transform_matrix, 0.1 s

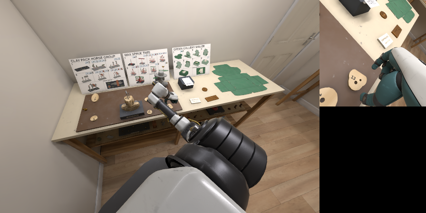R 377 -508 77, 1 -1 -100, -24 -97 1, 37, tips 15 11 125, 15 83 126, 6 43 74, -10 40 66, -21 39 59. Base. Head -45 50. Camera 46 -60 694, 45 -45 -77, -71 -71 0
matrix: 0.970 -0.245 0.006 0.377 -0.245 -0.970 -0.008 -0.508 0.008 0.007 -1.000 0.077; gripper: 0.037; thumb: 0.015 0.011 0.125; index: 0.015 0.083 0.126; middle: 0.006 0.043 0.074; ring: -0.010 0.040 0.066; little: -0.021 0.039 0.059
base: 0.000 0.000 0.000
head: -0.787 0.871

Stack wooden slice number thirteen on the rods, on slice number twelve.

matrix: 0.960 -0.281 -0.003 0.376 -0.281 -0.960 -0.002 -0.510 -0.002 0.003 -1.000 0.073; index: 0.015 0.082 0.126
head: -0.786 0.872
